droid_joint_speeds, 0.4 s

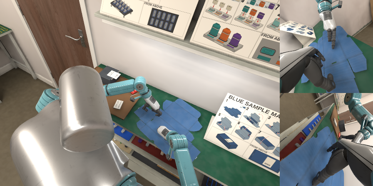R joints 41 37 -53 112 50 -54 -44, 477 -78 844, 49 1 -87, 0 100 2, 69, tips 15 -12 123, 15 101 125, 6 43 74. L joints 52 23 -45 90 63 -77 -26, 507 73 866, -4 4 -100, -33 94 5, 34, tips 15 -13 109, 15 -80 110, 6 -44 74. Torso joints 292. Base. Camera 17 -292 1741, 48 46 -75, 72 -69 3

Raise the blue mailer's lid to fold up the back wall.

[0.00, 0.00, 0.00, 0.00, 0.00, 0.00, 0.00, 0.43, 0.004, -0.003, -0.002, 0.000, 0.000, 0.000, 0.000, 0.000, 0.000, 0.11, -0.09, 0.00, -0.27, 0.03, 0.02, -0.12, 0.65, 0.000, 0.000, 0.000, 0.000, 0.000, 0.000, 0.000, 0.000, 0.000, 0.000, 0.000, 0.000, 0.000]
